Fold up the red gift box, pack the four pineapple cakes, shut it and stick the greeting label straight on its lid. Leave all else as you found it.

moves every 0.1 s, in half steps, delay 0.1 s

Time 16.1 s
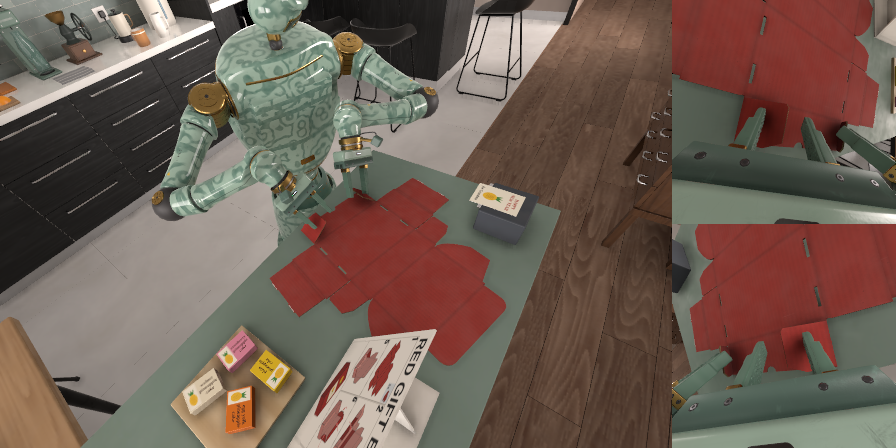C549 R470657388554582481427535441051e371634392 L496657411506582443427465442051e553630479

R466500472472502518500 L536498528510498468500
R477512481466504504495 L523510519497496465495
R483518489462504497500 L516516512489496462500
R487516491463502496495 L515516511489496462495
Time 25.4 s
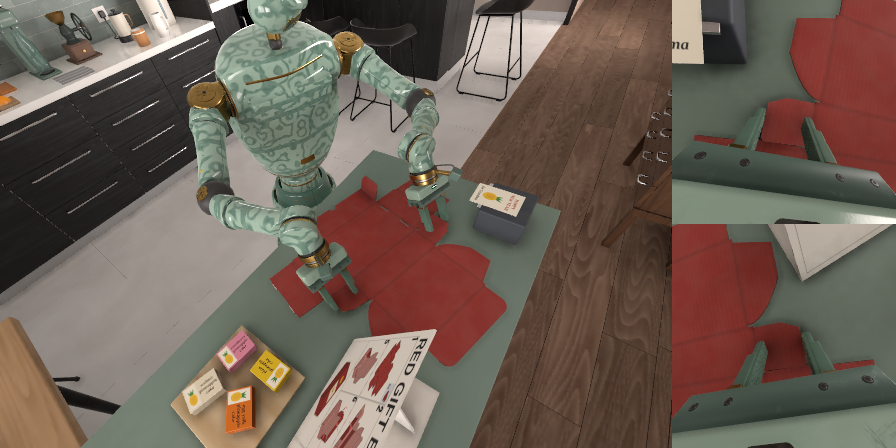C549 R485665331535588467422507437050e406629388 L548665382525587459422493438051e550629475

R520464516501498496500 L478464485497500503500
R525470520 L474470481
R531476526504498496500 L467476477497502506500
R535484527 L464484475497502506500
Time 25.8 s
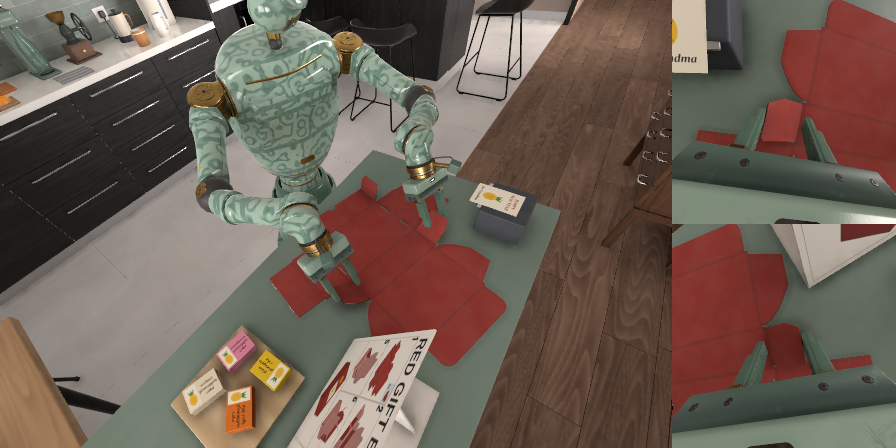C549 R488657333536587466423507437049e407626388 L545658380526587458422493437051e548625472

R535490527 L465488473
R534492528501500499500 L464492475
R532498530504500496500 L464500475497500503500
R531504526505500491500 L466506474493500507500
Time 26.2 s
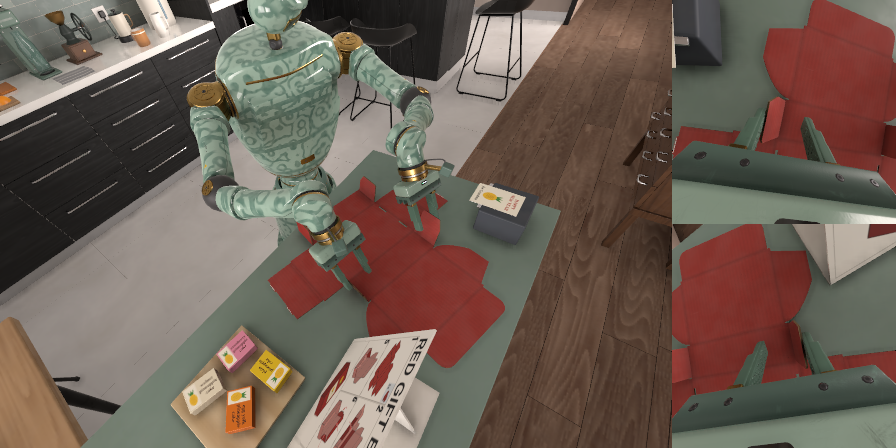C549 R495655339537587468423509437049e412625388 L538655375523588458422490438050e544623466

R531506526512500484500 L468506476486500515500
R531504526519500477500 L469506477480500522500
R529508524522500474500 L469508477477500528500
R528512523523500472500 L472512477476500529500
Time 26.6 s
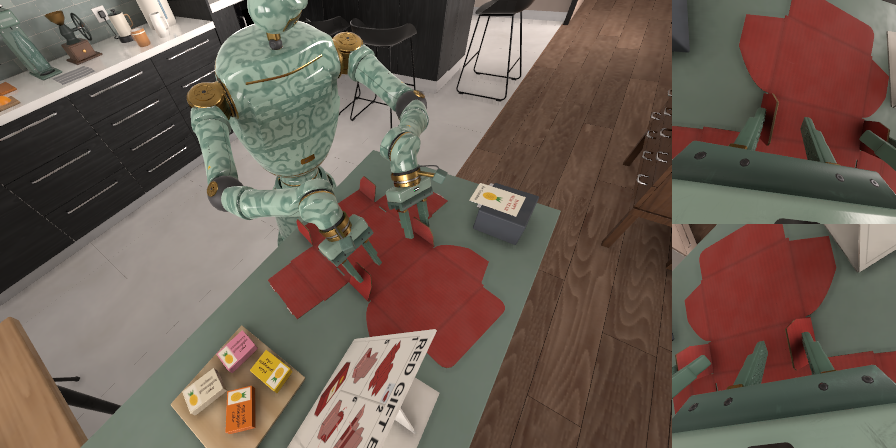C549 R502656345548585477425526439049e413629390 L530657369513585449424475440050e541627466

R522520520523500472500 L475520483477500528500
R516524515521500471500 L481526488477500528500
R507526510517500475500 L490528493481500523500
R503524506515500481500 L497524497485500519500
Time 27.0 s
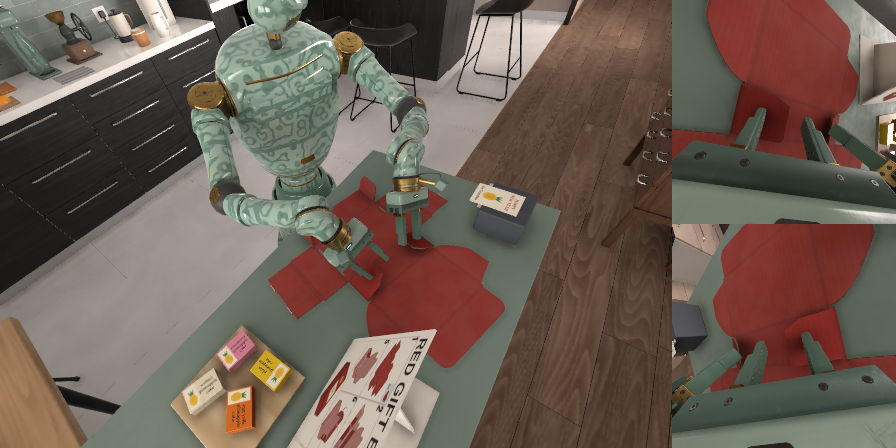C549 R507660348562578489432547444049e412634391 L526661366498578437431453445050e542633469

R500514503510500490500 L500516500490500510500
R503514503
R503514503
hold
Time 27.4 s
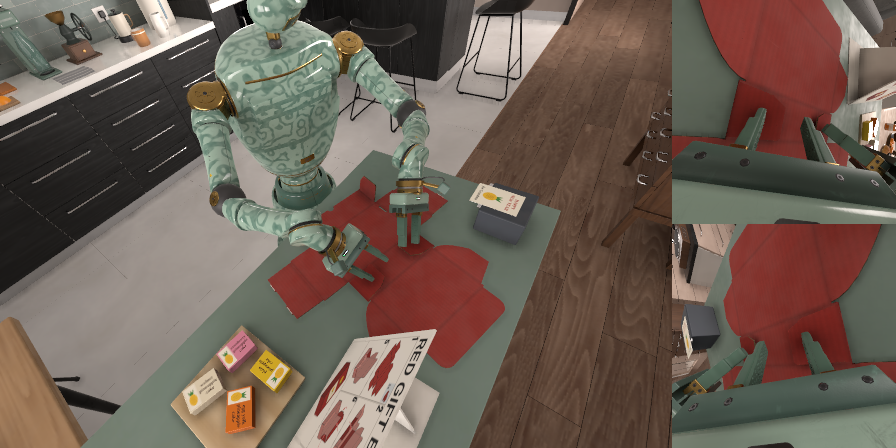C549 R507662349569572494436556447049e410637393 L526662365492572431435443449050e543637473

hold
R503512503500500503500 L499512499503500500500
R500498503495500512500 L500498500511500491500
R496484499487500520500 L503484503519500482500
R487468491481498526500 L515468511522500476500
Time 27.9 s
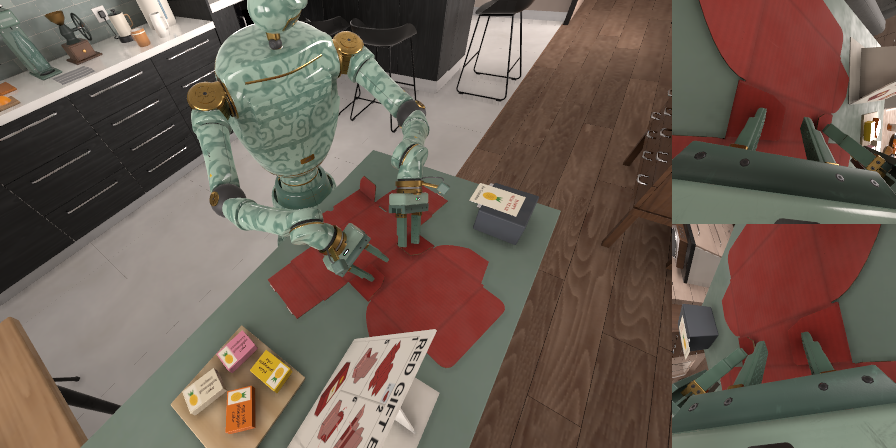C549 R507662349567574492435553446049e411636392 L526662365494574433434447448050e543636472

R475460483478500526500 L522460520522500474500
R465468473477500528500 L534468531523500472500
R454482471480500528504 L538480541524502474503
R435488494493496529500 L519486562525504485500
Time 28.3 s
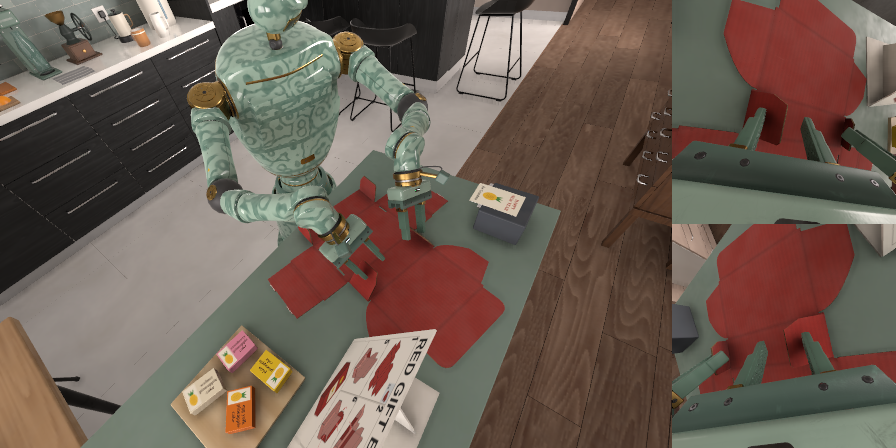C549 R501655344550584478426528439051e411628389 L532656370510584447425471440051e544626467

R419490526507496528500 L493486584528504499500
R409490530514496526500 L492492597530504506500
R406498516515496525500 L507498596529504510500
R405508497518494525500 L526506592527504512500
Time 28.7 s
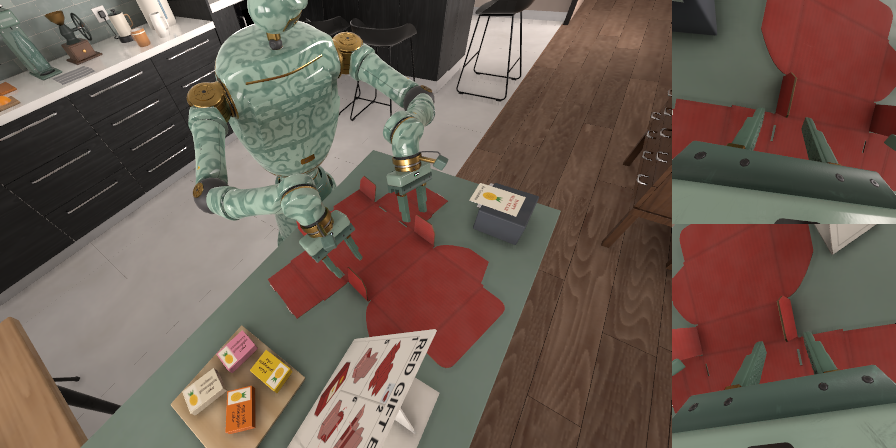C549 R484653347534592482423516438053e402625386 L532654387510592463423484438053e551624474

R406514481519496523503 L540512589527504512503
R404514474519496523500 L547514587527504514500
R404514471519496523500 L550514587527504514500
R410514474518496522500 L549512583526502513500
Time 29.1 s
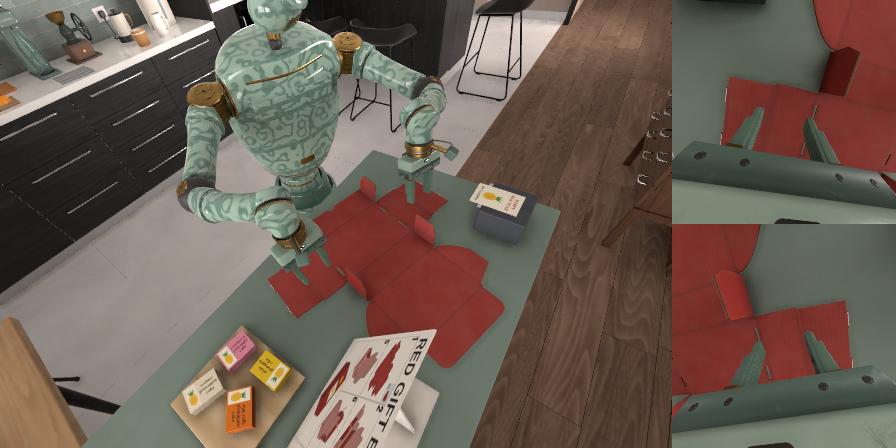C549 R467656344520598493423511437056e397622385 L539656403502598478422488438056e557623481

R421512476516498518500 L543510575523502510500
R444508484510498512500 L528506553514502508500
R471502493505500507500 L514504529509502505500
R490500499 L506502511
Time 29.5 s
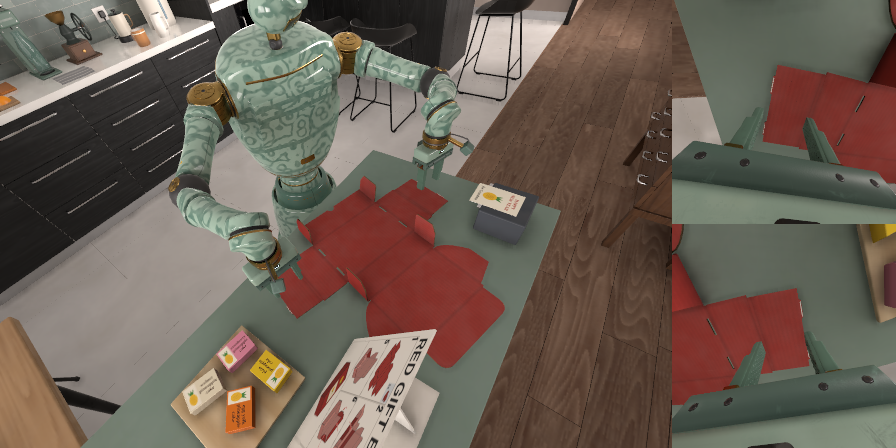C549 R450659338507600505423509437056e394619384 L548659418494600493422491438056e564621491

R497500500 L502500504
hold
hold
hold
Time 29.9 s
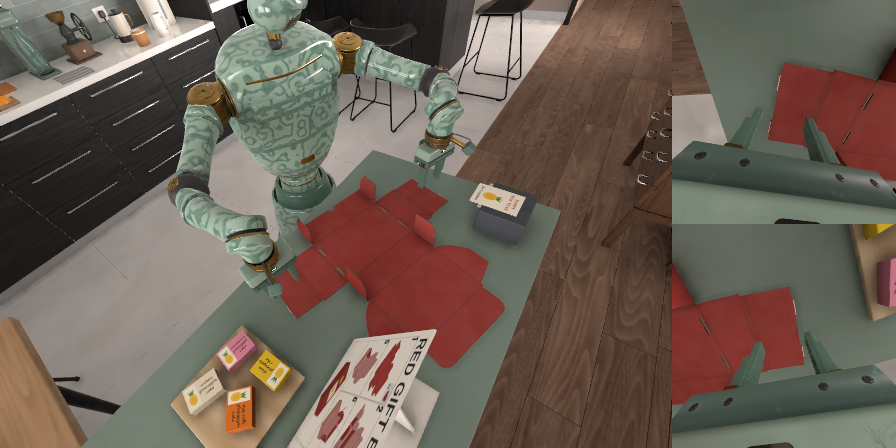C549 R450659338506600505423508437056e394619384 L548659419494600495422492438056e564621491

R497530506 L491532498
R495560509 L483562495
R495558506 L484560496
R497532503 L494532500
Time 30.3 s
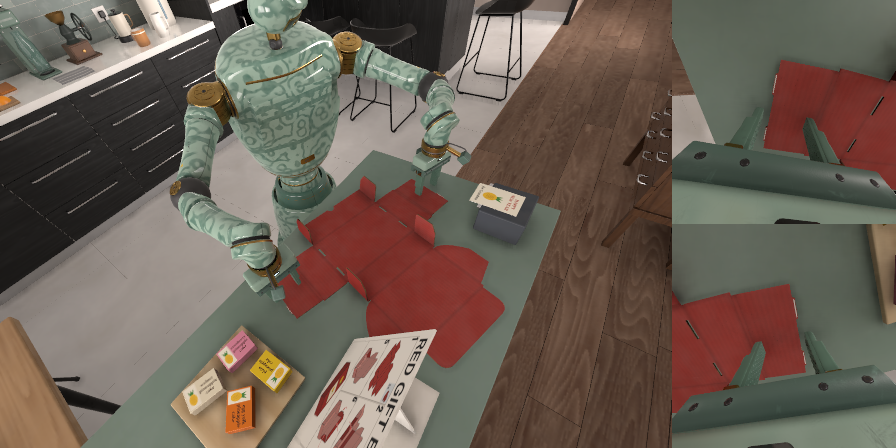C549 R449668339506600505423508437056e393624385 L546668418493600495422492438056e562626491

R500512503 L499512501
R500506503
hold
hold
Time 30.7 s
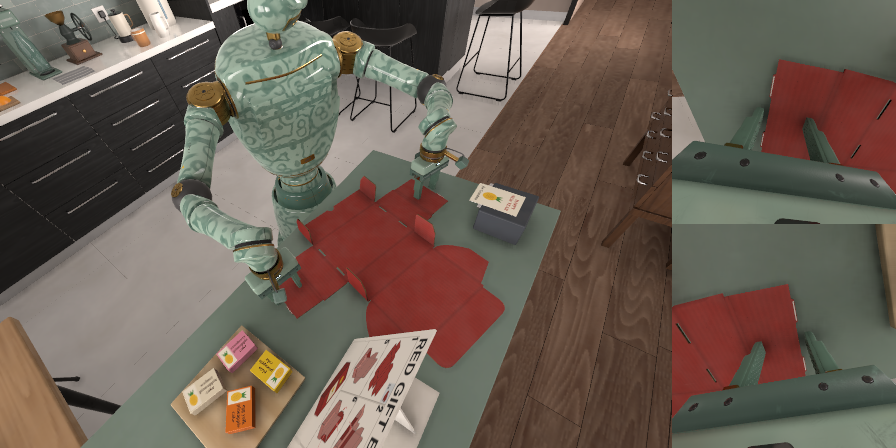C549 R449669339506600504423507437056e393624386 L546669418494600495422492438056e562627491

R505502507 L496502499
R507500510 L491500495
R512498511 L487500493
R509498508 L490500493
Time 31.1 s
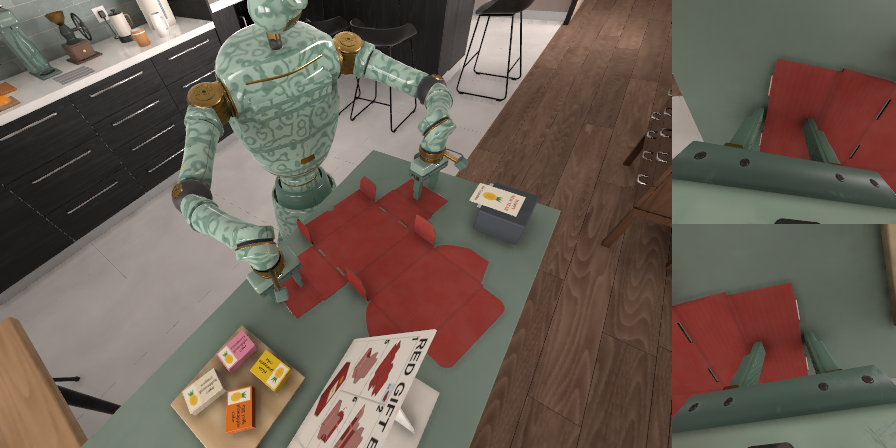C549 R450669340506600504423507437056e393624385 L545669417494600495422492438056e561627490

hold
hold
R503496503500500500500 L494496497500502500500
R504492504499500501500 L494492497501502499500
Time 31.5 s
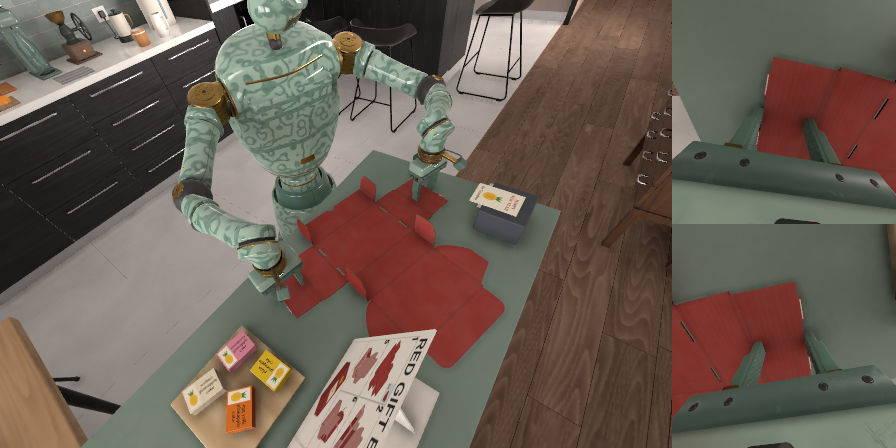C549 R451669340506600504423507437056e393624386 L544669417494600495422493438057e561627489

R504486504496500504500 L494484497503500497500
R506482505496500504500 L494480497503500494497
R506486505497500503500 L494484497501500496497
R506494505500498500497
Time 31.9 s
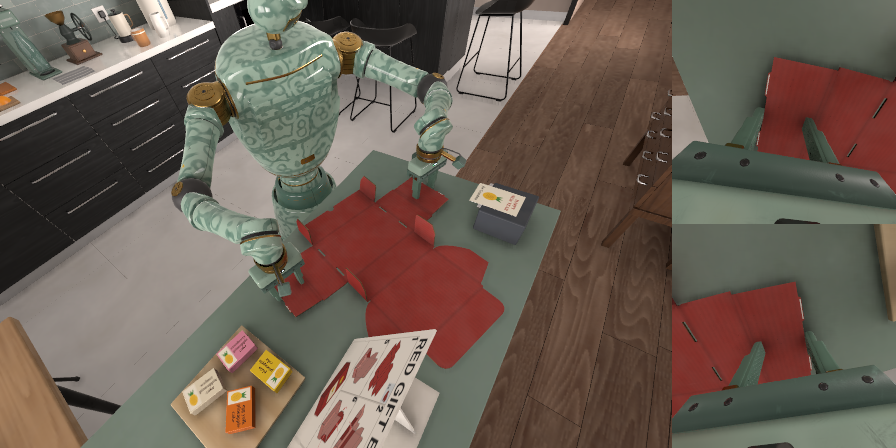C549 R451666340502600501422502437057e394623385 L544666417499600498422498438055e561624487

R503502503503498497500 L496502499499500504500
R501508501505500494500 L499510501496502507500
R499508499505500494500 L502510504
R494506497504500496500 L505506507496500504500
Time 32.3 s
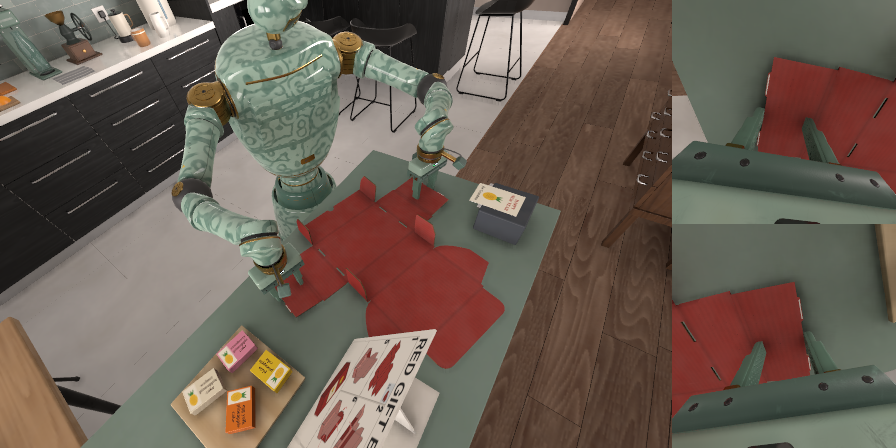C549 R450667340504600503423505437054e394624385 L545668417496600497421495438054e561625488

R494506497503500494500 L505504507496500504500
R496506499 L503506506
R501504501501500499500 L497504500
R504500504 L493502496
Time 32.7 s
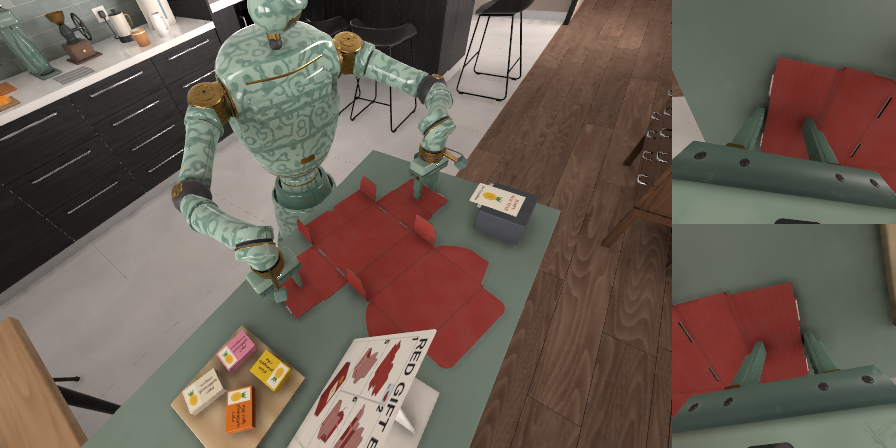C549 R450669340506600505423508437054e393624385 L545669418494600495422492438054e561627490

R507498507 L491500495
R507496507 L494496495499500501500
R507488507503500497500 L493488496497500503500
R509478508505500494500 L491476495496500504500
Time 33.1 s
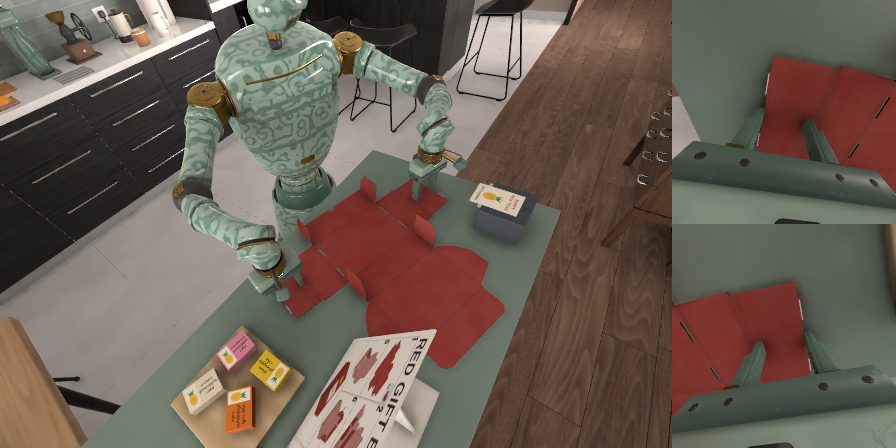C549 R451668340505600505423507437055e394624385 L544669417494600495422492438055e561627489

R510468510507500490500 L488466495493500510500
R512464511509500487500 L487464493491500513500
R513476509 L487476493
R509490505 L491490495495500506500
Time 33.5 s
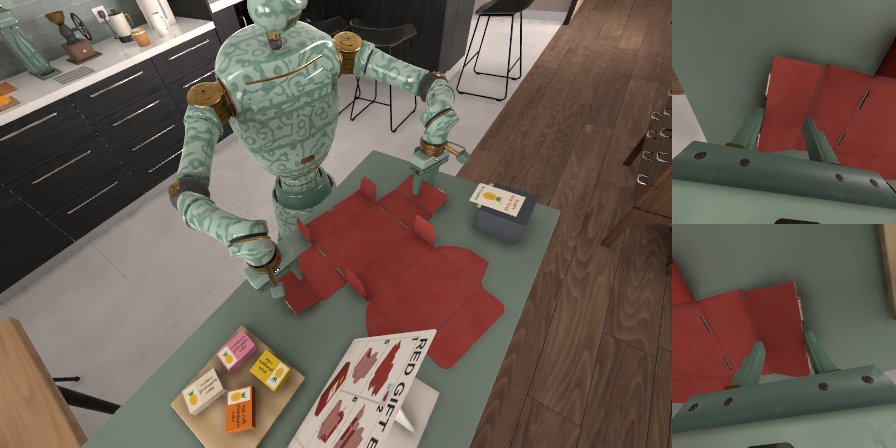C549 R451662341511599509423514438055e393621385 L543663416489599491422486439055e562624490

hold
R506500505
hold
R507498507503498497495 L491498498499500501495
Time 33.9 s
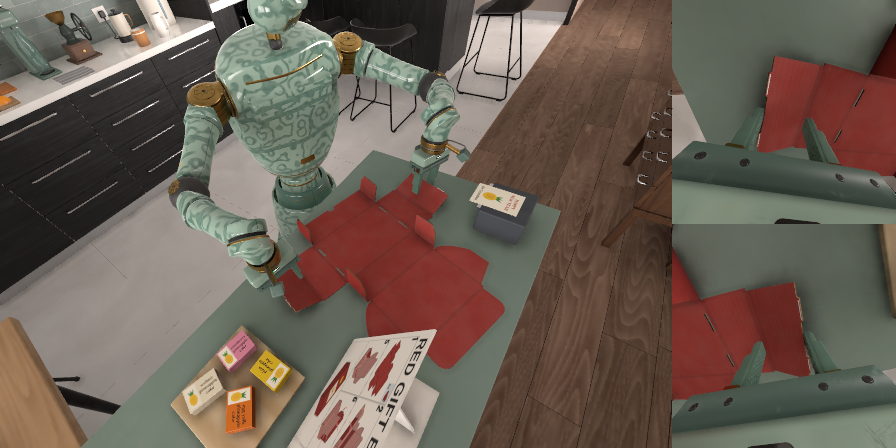C549 R451662341511599509423514438055e393621385 L543662416488599490423485439055e562624490

R512486511504498493500 L486486492496500504500
R522474518505500491495 L475472485495502509495
R526472522501500499500 L471470481499502501500
R529480521496498507495 L471478479507500493495
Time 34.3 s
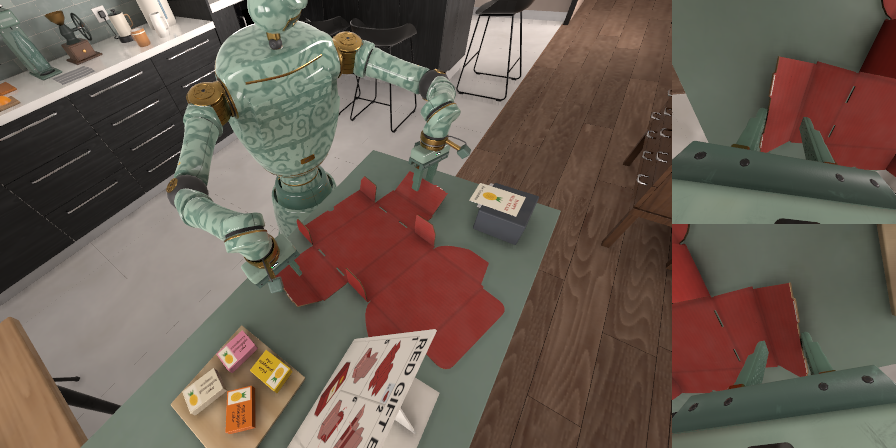C549 R453658342513599510423516438047e393620384 L542658415487599489423483439047e562623490

R526482522491500513500 L472480480509500487500
R526486522488500516495 L474484481511500485495
R518498516489500515500 L480498487511500485500
R510514510492498509495 L488514492508500488495
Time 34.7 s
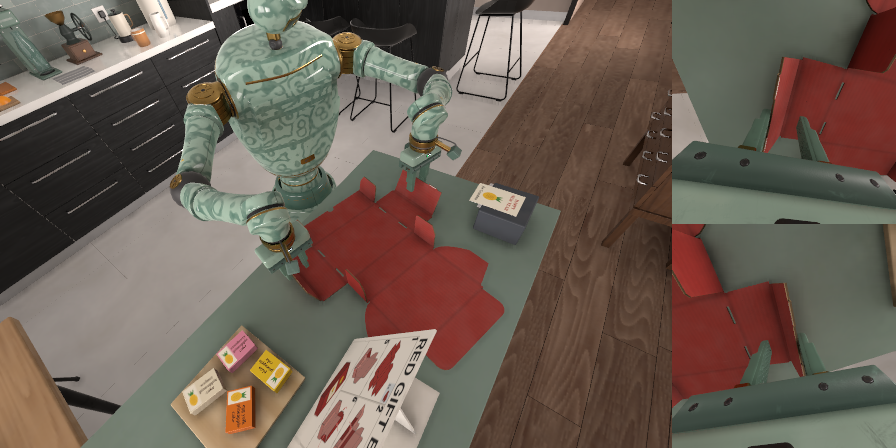C549 R458655347502600502422503437038e398617384 L537655411498600498422497438038e558616479

R504540504496500504500 L494540497
R502556504499500501495 L497556500501500499495
R500544503 L499544501
R500518500500500500495 L497518500500500500495
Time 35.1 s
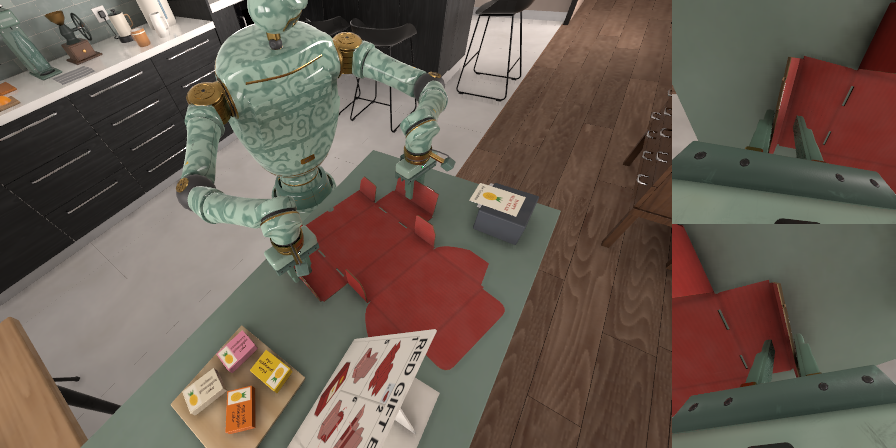C549 R459663347500600500422500437028e398621385 L536663410500600500422500438028e556619478

hold
R499502501500500500495 L499500501500500500495
hold
R499502501500500500495 L500500500500500500495
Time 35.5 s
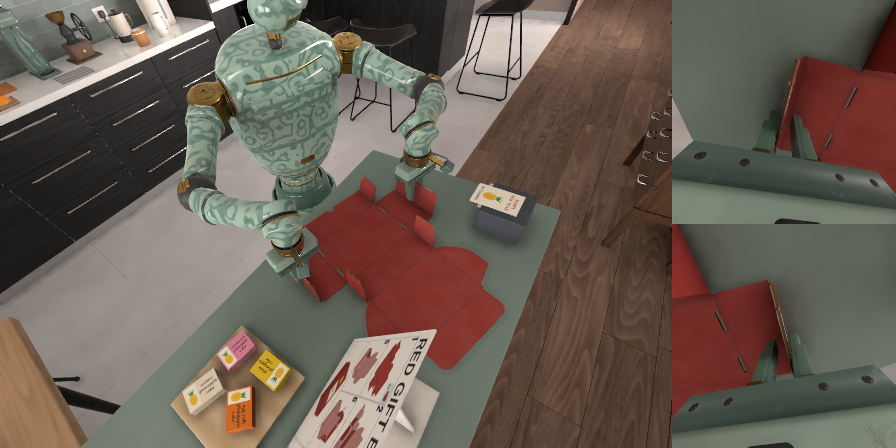C549 R459663347500600500422500437019e398622385 L536664410500600500422500438019e556621479

hold
R500502500500500500496 L499500499500500500496
hold
R500502500500500500497 L499502501500500500497
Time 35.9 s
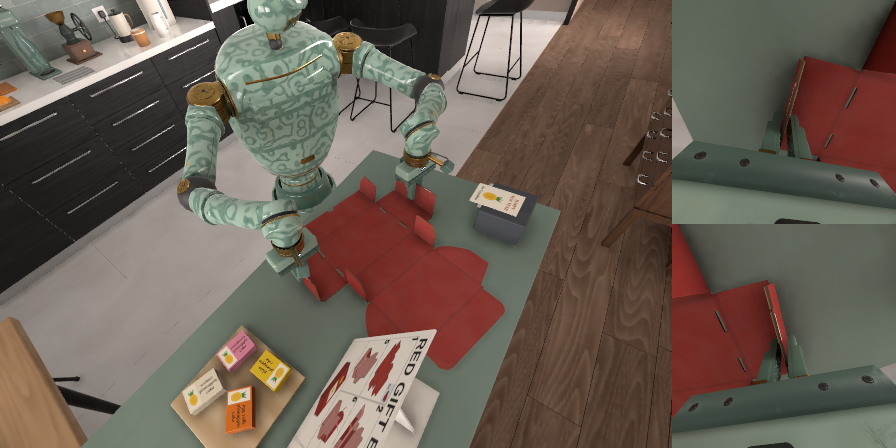C549 R459663347500600500422500437010e398622385 L536664410500600500422500438010e556621478

hold
R501500501500500500497 L499502501500500500497
hold
hold
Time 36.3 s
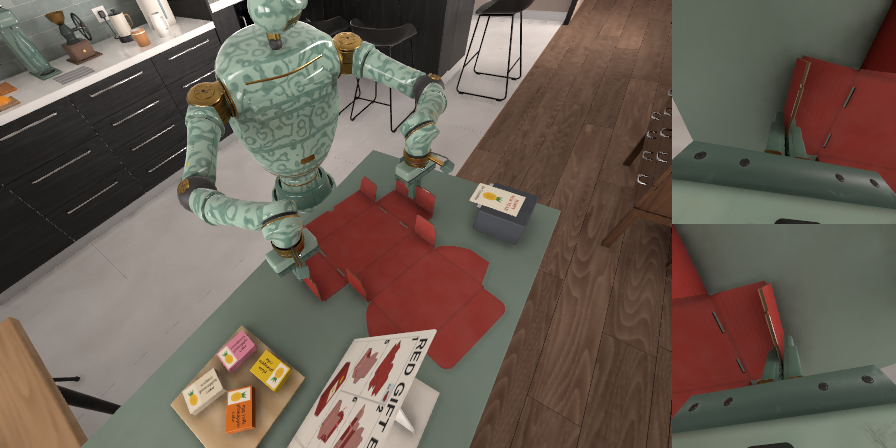C549 R459664347500600500422500437002e398622385 L536664410500600500422500438002e556621479

hold
R504496504490500510500 L494500497511500488500
R509494508481500523505 L490496493519500477505
R510494510476498529500 L488494492524500471500
R512492511478498526500 L487490491522502474500
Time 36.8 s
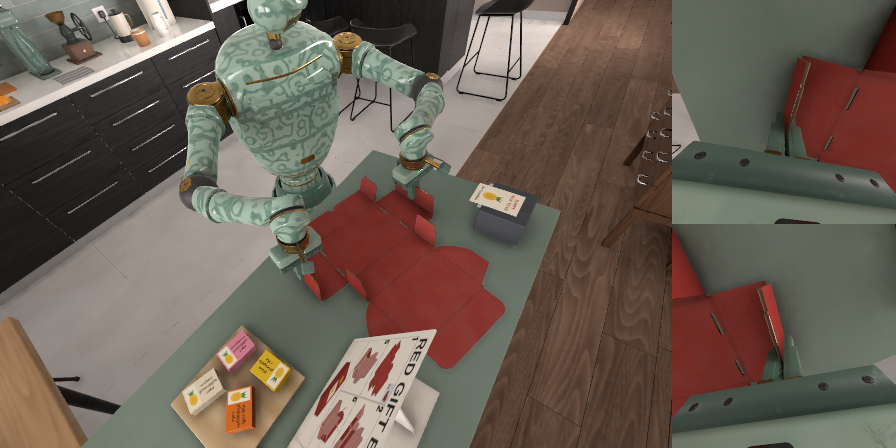C549 R459663347488599490423484438002e403619385 L535664410512599510423515438002e551615471

R512480511487498518500 L487478491513502482500
R513468512493498510500 L487464491505500491500
R518458516497498503500 L483454489501500496500
R522452518500498500500 L478450485
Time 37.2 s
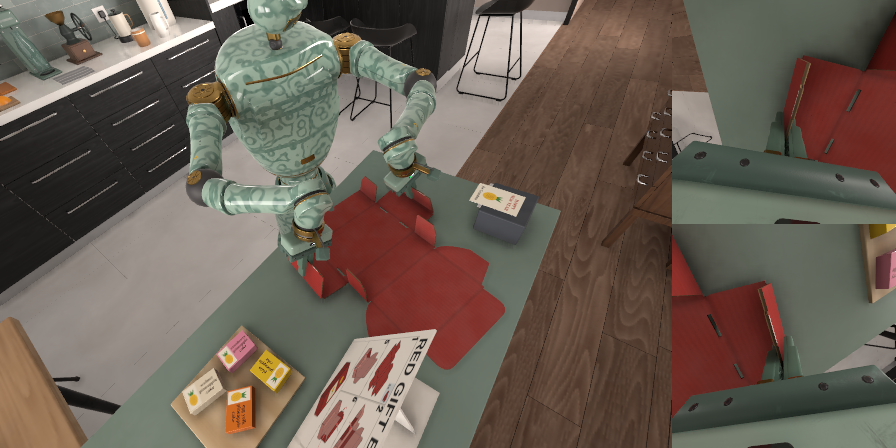C549 R461659348475595480426468441003e407616385 L534660409524595520426531441002e546609465

R526454522500498500500 L472452480499500499500
R528458523 L469458477499502499500
R528468523500500500500 L471468479499502499500
R525476520 L474476481
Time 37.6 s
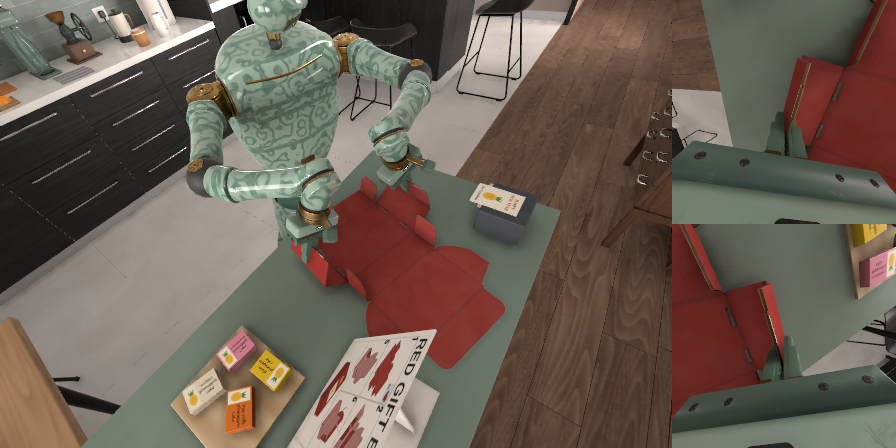C549 R465649352473594478427465441003e412607385 L529650405527594522427535442002e539600460

R519486515500498500500 L482484487499500499500
R507496507501498499510e503490500 L491494495497500500510e494488497
R493508496504500496500 L506506505495502506500e522500515
R481518485508500488529 L519518515490502510532
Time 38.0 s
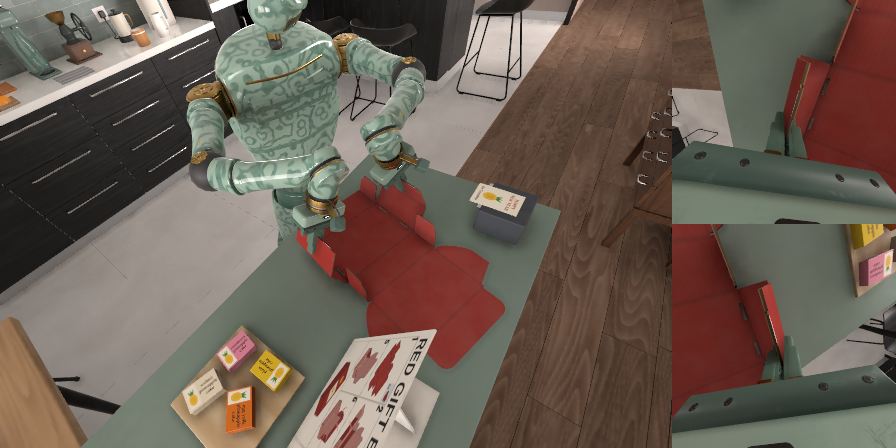C549 R468647355473594478427465441011e414605386 L526648403527594522427535442008e537598458

R477524481512500484500 L526526519488500516500
R476522478513500480512 L529522516484500518513
R490488461509498473500 L540488501475502515500
R506450440501496466500 L556452481468502508500
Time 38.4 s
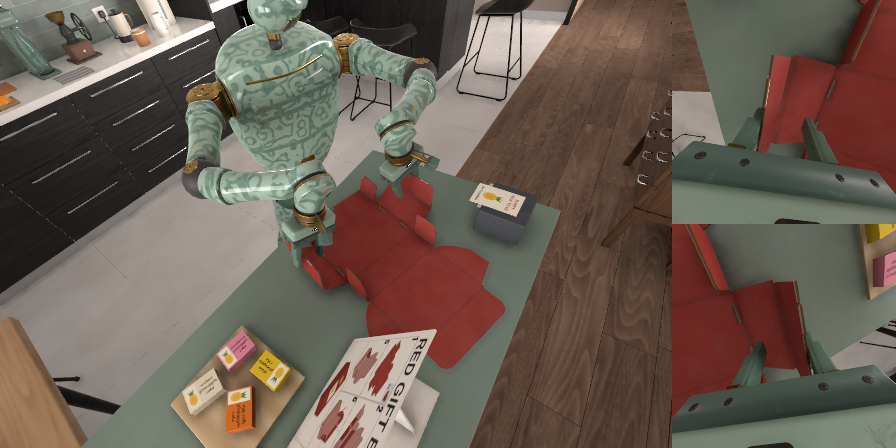C549 R464652350485598486424480438052e405611384 L532652406516598512423520439053e550605468

R530438429493496466500 L562440457466502501500
R550448429486498468500 L560450438466502496497
R567464434483498471500 L552464423467502491500
R574474443483500474495 L538478418470502488495
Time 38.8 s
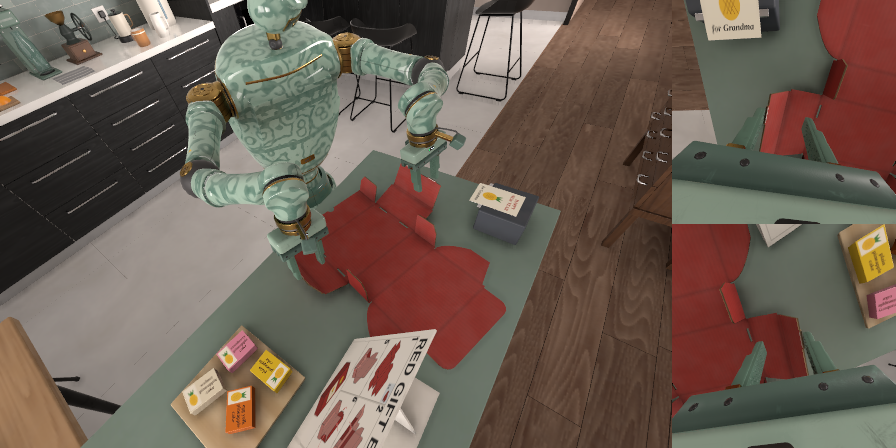C549 R469642337506598483423494437052e408610384 L543642398515598490422506438050e552605471

R577494470489500482500 L511496420475502488500
R576514497495500493495 L484514426481500491496
R574530520501500501500 L463532434488500492500
R568536533504500504500 L452540442493500493500
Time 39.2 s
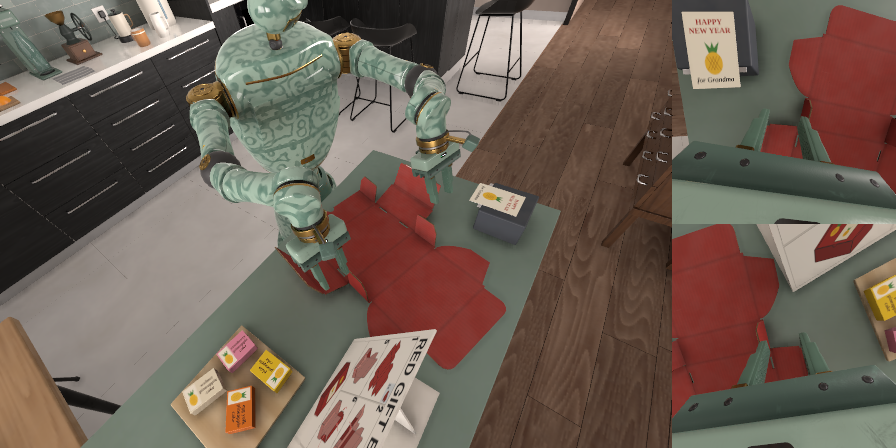C549 R487641331518596478422500437042e425606390 L546641379522594472422500438041e543608463

R546528529504500504500 L462530462
R522514518 L477514481497500497500
R507502507 L488504495
R503500503500500500497
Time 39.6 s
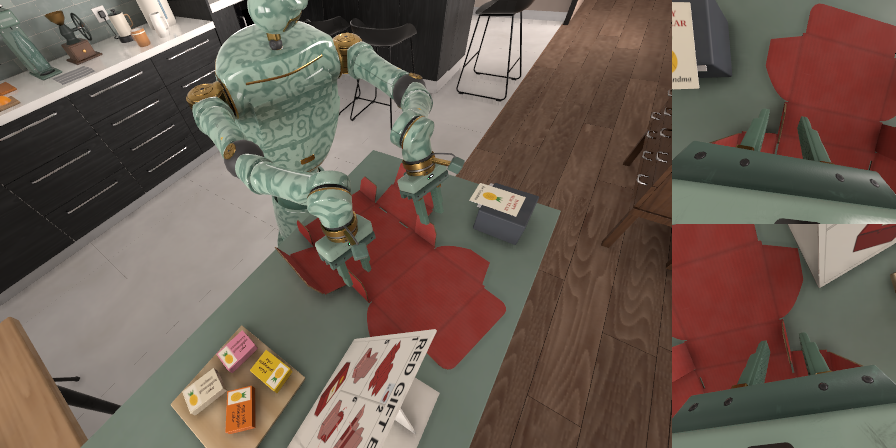C549 R495646336516597481422500437042e433606394 L540646372524592470422500438041e537610459

R501498501
hold
hold
hold
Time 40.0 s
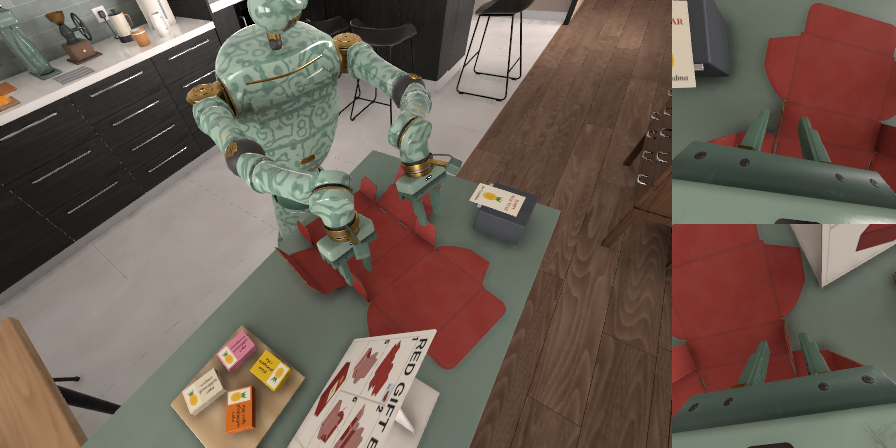C549 R495646336516597481422500437042e433605394 L540647372524592470422500438041e537610459

hold
hold
hold
R500528497 L503528497500498500497
R503556494500500500496 L505556491500496500500
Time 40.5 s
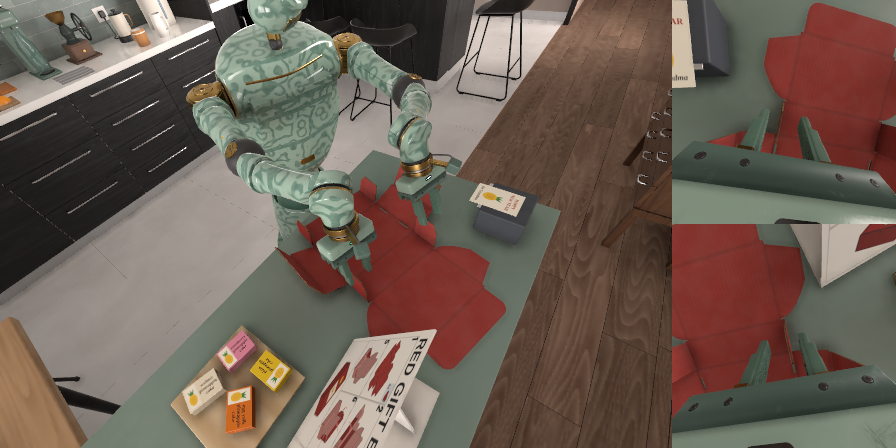C549 R495647335516597481422500437039e433606394 L540647372524592470422500438041e537610459

R503568494 L504568493500498500497
R501556499 L501556499
R499532501 L500532503
R499510501
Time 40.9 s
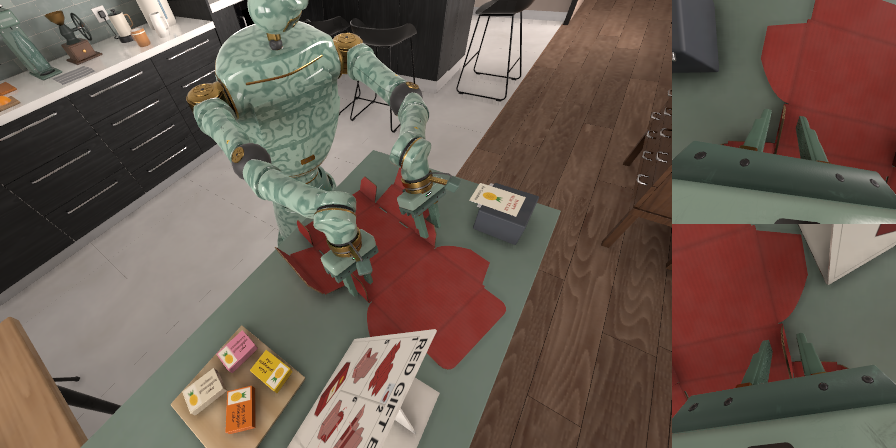C549 R495659334515597481422500437035e435610395 L540659371524592471423500437036e536615459

R499500501
R499500501500500500495 L499498501499500499495
hold
R501498501500500500495 L499500501500500500495
